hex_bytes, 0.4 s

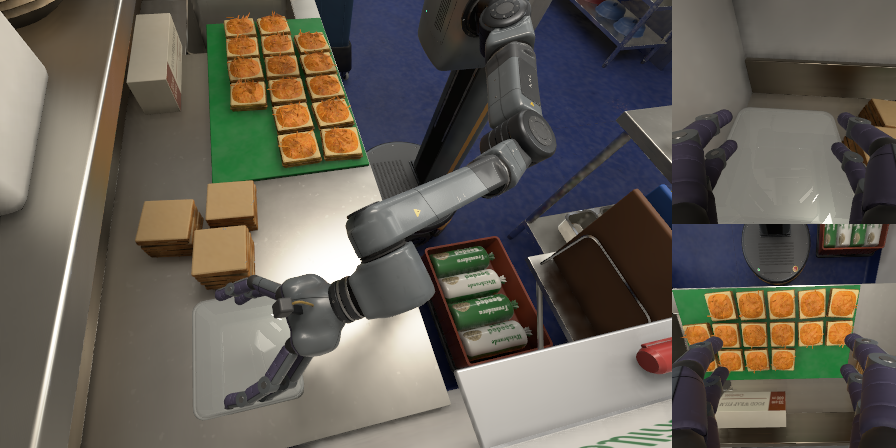R -50 359 885, 0 100 0, 21 0 -98, 151, tips 22 -87 176, 22 87 176, -22 87 176, -22 -87 176. L -118 532 86, -83 51 -22, -26 0 97, 135, tips 22 78 176, 22 -76 177, -22 -74 177, -22 76 177. Camera 731, 5 87 49, 100 -6 0

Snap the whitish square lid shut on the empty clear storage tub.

8008018008008008000008008008008008008008008008008008008007E774A81E80080080016E8008008008008008008007DF7F480080C7FA
